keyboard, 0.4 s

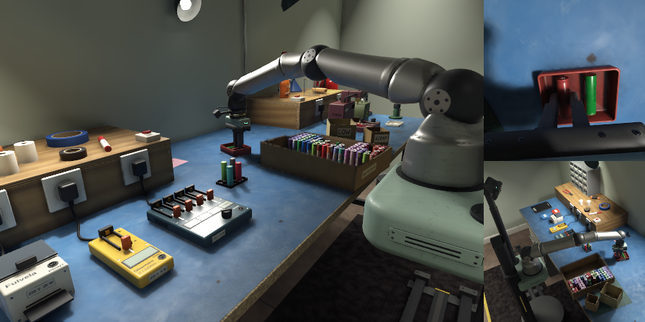R -23 347 1182, 0 100 0, -54 0 84, 17. Base. Camera 1134, -1 33 95, 100 3 0

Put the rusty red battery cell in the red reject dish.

> d1 f4 z15
